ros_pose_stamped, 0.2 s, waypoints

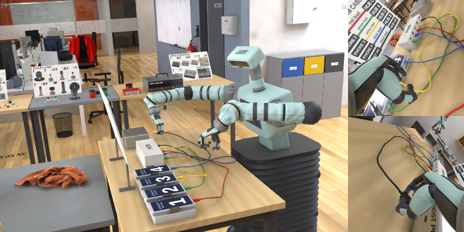R 568 -226 37, 0 0 -100, -3 100 0, 6, tips 16 26 91, 15 50 91, 6 38 53. L 494 329 132, 0 -1 -100, -82 58 0, 14, tips 14 -21 91, 14 -58 92, 5 -36 62. Base. Camera 1007 1642 696, -26 -92 -28, -96 28 -5
right_pose: {position: {x: 0.5681, y: -0.2255, z: 0.0373}, orientation: {x: -0.014, y: 1.000, z: 0.000, w: 0.002}}
right_gripper: {position: 0.0056}
right_thumb: {thumb_x: 0.0158, thumb_y: 0.0258, thumb_z: 0.0907}
right_index: {index_x: 0.0151, index_y: 0.0499, index_z: 0.0915}
right_middle: {middle_x: 0.0057, middle_y: 0.0382, middle_z: 0.0527}
left_pose: {position: {x: 0.4943, y: 0.3285, z: 0.1317}, orientation: {x: 0.460, y: -0.888, z: 0.003, w: 0.001}}
left_gripper: {position: 0.0138}
left_thumb: {thumb_x: 0.0141, thumb_y: -0.0205, thumb_z: 0.0905}
left_index: {index_x: 0.0141, index_y: -0.0578, index_z: 0.0919}
left_middle: {middle_x: 0.0052, middle_y: -0.0362, middle_z: 0.0622}
base: {forward: 0.0000, left: 0.0000, turn_left: 0.000}

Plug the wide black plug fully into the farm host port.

right_pose: {position: {x: 0.5961, y: -0.2246, z: 0.0348}, orientation: {x: -0.041, y: 0.999, z: 0.001, w: -0.001}}
right_gripper: {position: 0.0000}
right_thumb: {thumb_x: 0.0158, thumb_y: 0.0428, thumb_z: 0.0817}
right_index: {index_x: 0.0189, index_y: 0.0342, index_z: 0.0814}
right_middle: {middle_x: 0.0057, middle_y: 0.0376, middle_z: 0.0534}
left_pose: {position: {x: 0.4952, y: 0.3284, z: 0.1313}, orientation: {x: 0.458, y: -0.889, z: 0.001, w: 0.001}}
left_gripper: {position: 0.0136}
left_thumb: {thumb_x: 0.0141, thumb_y: -0.0203, thumb_z: 0.0905}
left_index: {index_x: 0.0137, index_y: -0.0568, index_z: 0.0918}
left_middle: {middle_x: 0.0051, middle_y: -0.0366, middle_z: 0.0622}
base: {forward: 0.0008, left: -0.0002, turn_left: 0.000}
